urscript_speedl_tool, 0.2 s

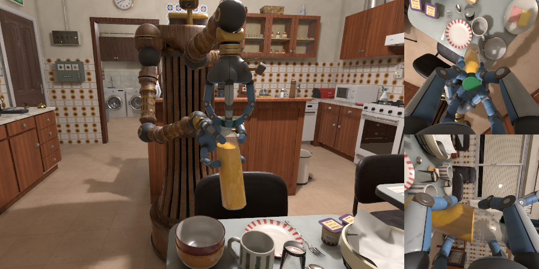R 88 213 667, 37 12 -92, -62 -70 -34, 81, tips 0 -58 178, 39 -6 175, -1 43 176, -58 -1 178. L 80 126 674, 2 100 0, -11 0 -99, 35, tips 0 27 178, 27 -1 178, -1 -28 178, -28 0 178. Camera 1222, 0 25 97, 100 -1 0

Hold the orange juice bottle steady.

speedl(in_tool([0.000, 0.000, 0.000, 0.00, 0.00, 0.00]), a=5) # right
rq_move(169) # right
set_thumb([0.000, 0.000, 0.000]) # right
set_index([0.005, 0.005, 0.003]) # right
set_middle([-0.008, 0.000, 0.000]) # right
set_ring([0.000, 0.000, 0.000]) # right
speedl(in_tool([0.002, 0.003, 0.009, 0.00, 0.00, 0.00]), a=5) # left
rq_move(229) # left
set_thumb([0.000, 0.000, 0.000]) # left
set_index([0.000, 0.000, 0.000]) # left
set_middle([0.000, 0.000, 0.000]) # left
set_ring([0.000, 0.000, 0.000]) # left
